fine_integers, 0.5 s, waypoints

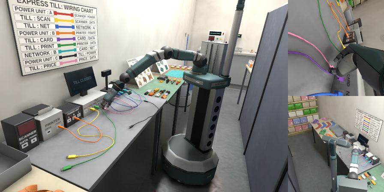R 845 -35 825, 18 -36 -91, 90 44 1, 14, tips 16 26 124, 15 68 126, 6 44 74. Base. Camera 1170 1051 1343, -46 -81 -36, -88 48 5
84456,-3520,82550,14623,23478,-3052,1447,1576,2648,12450,1541,6839,12564,614,4352,7426,0,0,0

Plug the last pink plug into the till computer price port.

84925,-4864,81728,14660,23427,-3114,1521,1459,2544,12455,1541,6882,12587,610,4353,7438,-4,0,6
